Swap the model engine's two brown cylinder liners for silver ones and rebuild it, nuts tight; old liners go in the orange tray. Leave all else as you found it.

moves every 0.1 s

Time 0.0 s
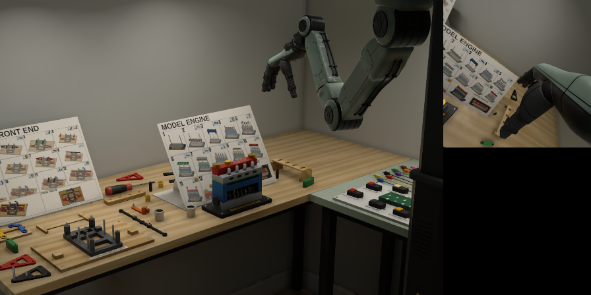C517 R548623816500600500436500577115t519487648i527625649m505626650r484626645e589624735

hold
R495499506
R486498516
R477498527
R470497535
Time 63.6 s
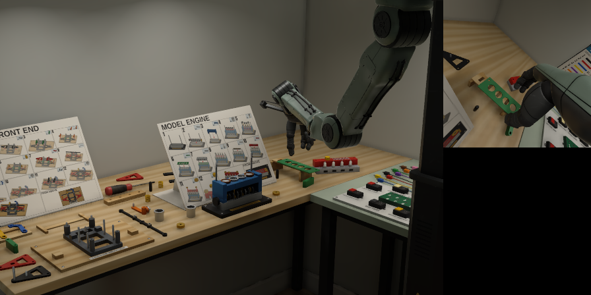C517 R568678826501600502565498576070t519511649i531600650m508601650r487548580e586634721

hold
hold
hold
Rt500498500i498504500m499494498
Rt500490501i495512501m498478487
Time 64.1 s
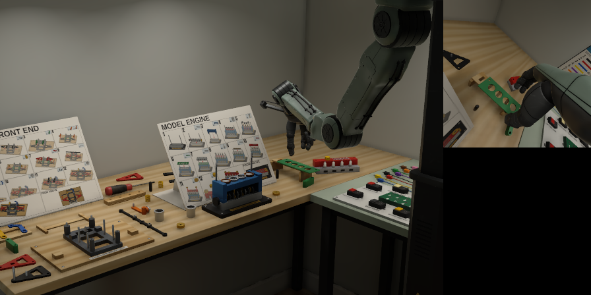C517 R568678826501600502565498576070t519510649i530603650m508597649r487548580e586634721

Rt500482500i493519500m499456463
Rt500480498i492519498m500461453
Rt500486498i493512497m502478457
hold
Rm500499490
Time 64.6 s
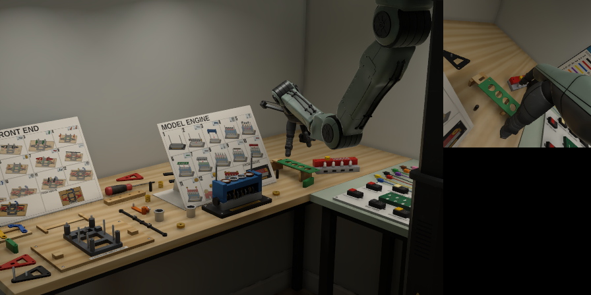C517 R568678826501600502565498576082t519487648i520625648m508553593r487548580e586634721

Rm500500496
R498499498500499500500t500505501i500498501m500500498
R492498492500496500500t500509501i500495501
R485496484500491500500t500511501i500492502
R478493476500487500500t500511500i500491501
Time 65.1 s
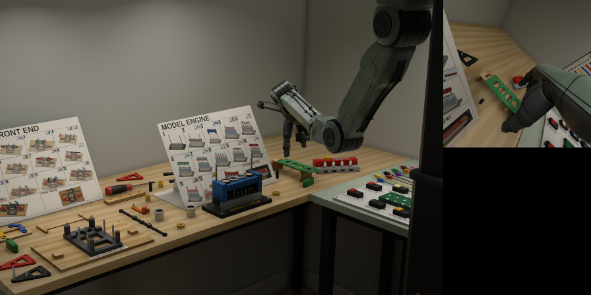C517 R564677822501600502559498581071t519496649i519620650m508552590r487548580e586636718

R473492471500484500500t500511500i500490500
R471491468500482500500t500511500i500490500
R471491468500482500500t501509498i500490500
R471491469499482500500t501510491i500490496
R470490469499482500500t502511483i500489490
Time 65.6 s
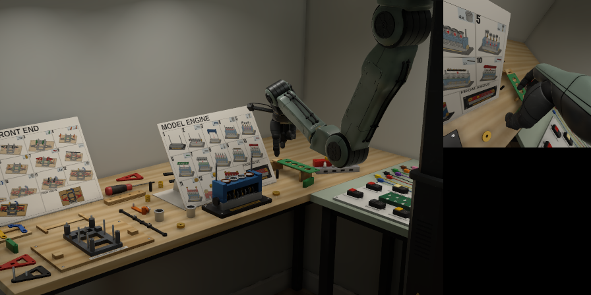C517 R548672805501600503530497595045t520513646i520602649m508552590r487548580e587642704

R470490468499482500500t502509482i501490485
R470490468499482500500t501504490i502491485
R470489468499482501500t500504495i502491490
R471490468499482501500t500505499i501496496
R471493469500482500500t500503499i500501500
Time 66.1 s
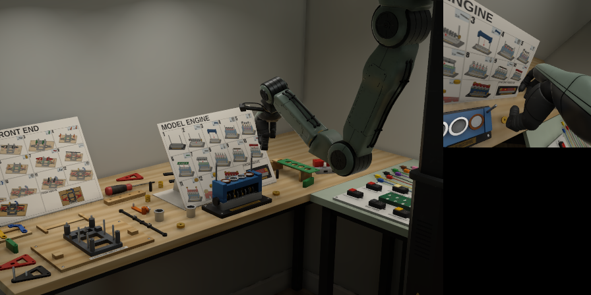C517 R532667787500600503496497600026t522524629i522587631m508552590r487548580e588645696

R470496469500482500500t500502499i500500499m500500499r500500499
R469499469499482501500t500497500i500498500m500500501r500501500
R470502469499482501500t501500500m500500501r500500501
R471507468499482500500t500502500i500499500m500501500r500500501
R471510468499482500500t500506499i500497499m500500497r500500498
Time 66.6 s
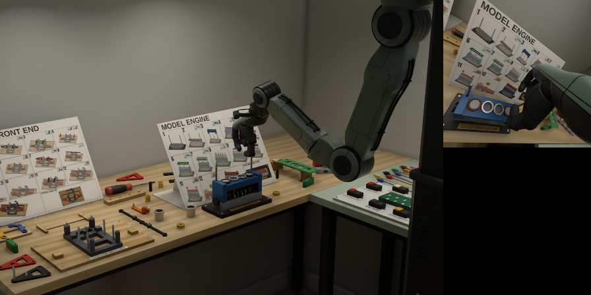C517 R515667770500600503462497592024t522526629i522586631m508553590r487548580e588647689

R470513469499482501500t499500500i500500499m500500499r500500499
R472516470500483501500t500499500m500499501
R477516475500486501500i500501501r500500501
R483513482499489501500m500500501
R491507491
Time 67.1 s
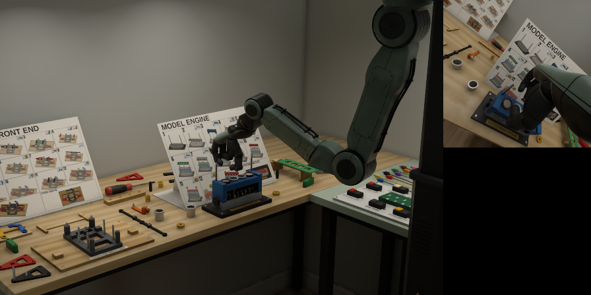C517 R501675755499600502436497577023t522527628i522586631m508552590r487549580e589648685

R498503498
R500501500500500500500
hold
hold
hold
hold
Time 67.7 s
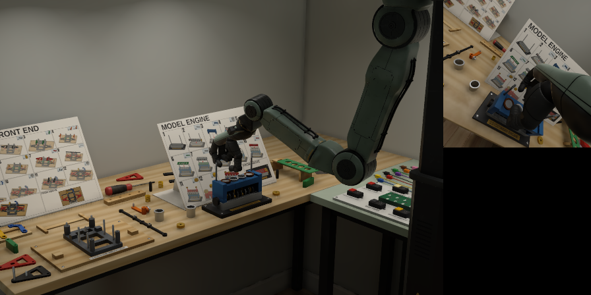C517 R501675755499600502436497577023t522526628i522586631m508552590r487549580e589648685

R501513501
R501525500
R501524500
R500516500
R500510500
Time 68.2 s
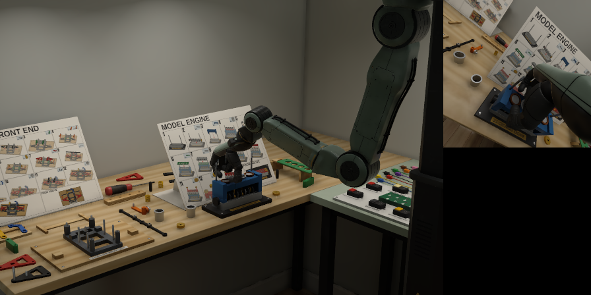C517 R501685755499600502436498577023t522526628i522586631m508552590r487549580e591649683

R500507500
R500504500
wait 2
Rt500501500i500498499
Rt500505501i500495500
Rt500505500
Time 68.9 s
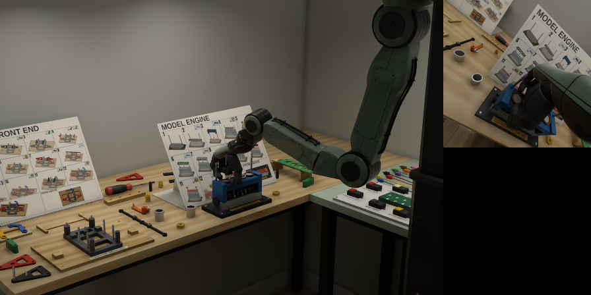C517 R501686755499600502436497577021t522528629i523583630m508552590r487549580e592649683

Ri500495500
Rt500502500i501495500
Rt500502500i501495500
Rt500498500i500499499
Rt500501499i500497498m500500498r500500498
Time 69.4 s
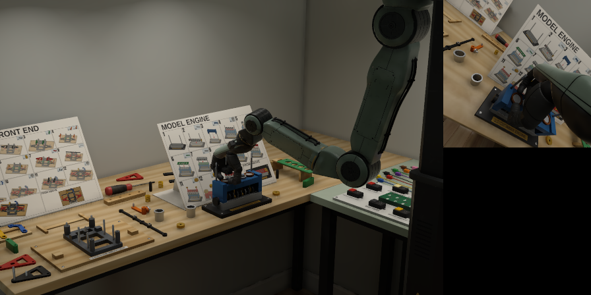C517 R501686755499600502436497577015t522531629i523579631m508552590r487549580e591649683

Rm500500496r500500496
Rt501503499i501496499
Ri501496499m500500496r500500497
Rm500500497r500501497
Rt500502499m500500497
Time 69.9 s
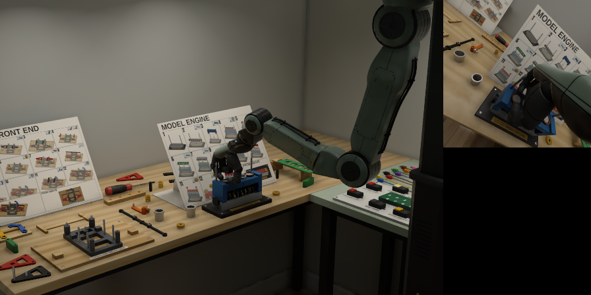C517 R501686755499600502436497577014t523532628i524578630m508552584r487549575e591649683

R500500500i500495499
R500497500
R500493500
R500490500
R500489500t500503498i501494497m500501498r500500498
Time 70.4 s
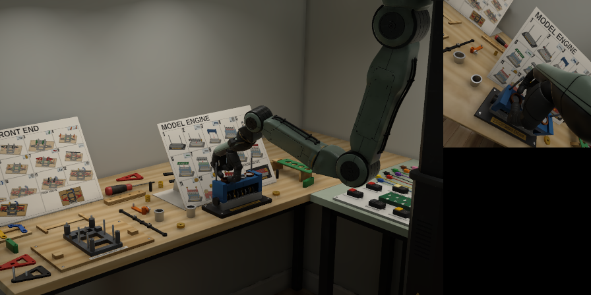C517 R501684755499600502436497577013t523533629i523578631m508552583r487550573e591649683

R500489500t500505498i502492497m500501497
R500489500t500506498m500500497r500501497
R500489500i501491497m500500497
R500489500
R500489500t500507497i501491496m500501497r500501498
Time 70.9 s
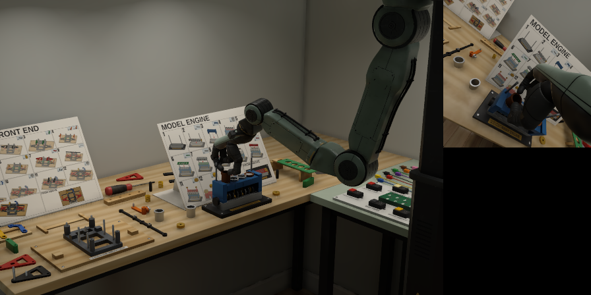C517 R501678755498600502436497577014t523533629i523578631m508553579r486551570e590648684

R500489501500499500500
R501487508500497500500
R504485517500495500500
R510482530500491500500
R517482541501487500500
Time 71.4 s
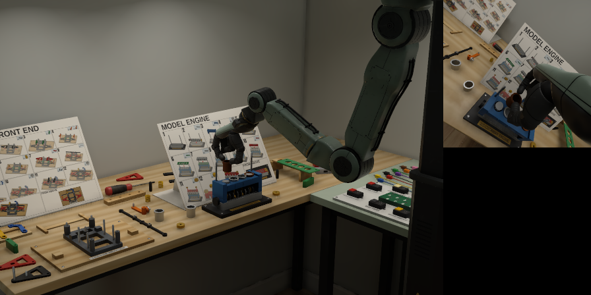C517 R502671760498600503432497573014t523533629i523578631m508554576r486552568e587647689

R522485546501486500500
R526488546501487500500
R529490545501487501500
R530492545501487501500
R532493545501487500500
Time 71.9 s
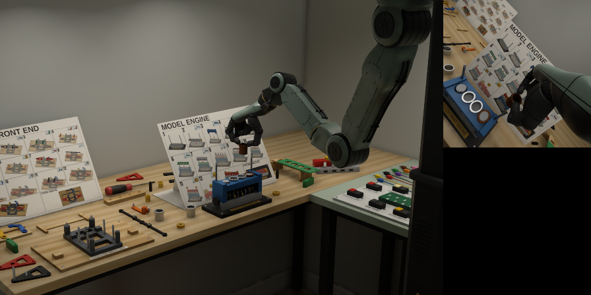C517 R517663787496600504414495550014t523533629i523578631m508554576r486552568e588642706

R533494544501487500500
R535494542501487500500
R537494540501487500500
R538494538501487500500
R540495537502486500500
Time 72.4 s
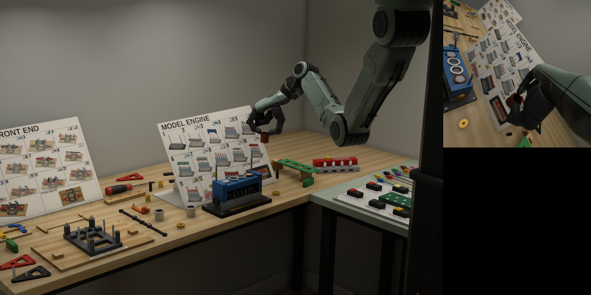C517 R537660810495600504404494526014t523533629i523578631m508554576r486552568e593632726

R542495535502486500500
R543495533501486500500
R542495531501487500500
R542495529501487500500
R536496523501489500500
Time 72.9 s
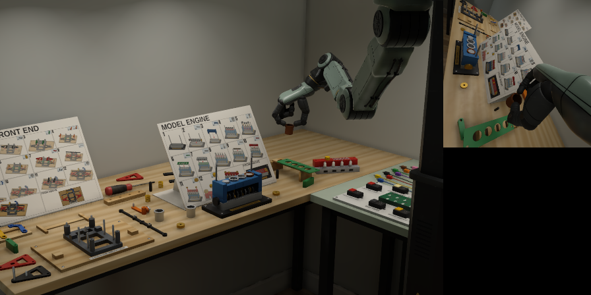C517 R561658828493600505400493499014t523533629i523578631m508554576r486552568e603616746

R528496517501492499500
R516497509501495499500
hold
hold
R499500500
